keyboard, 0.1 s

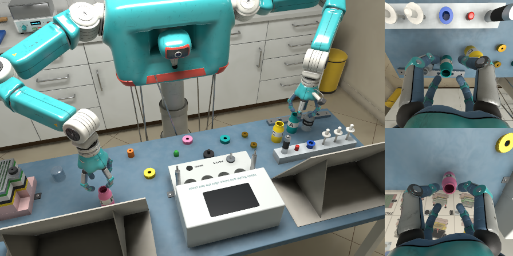R -293 708 590, 0 100 0, 86 0 -51, 50, tips 0 -32 123, 31 0 123, 0 31 123, -31 0 123. L 398 705 906, 0 100 0, -52 0 -86, 50, tips 0 32 123, 31 0 123, 0 -32 123, -31 0 123. Base. Camera 838, -1 65 76, 100 2 0

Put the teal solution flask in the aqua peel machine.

L> a1 w13 x1
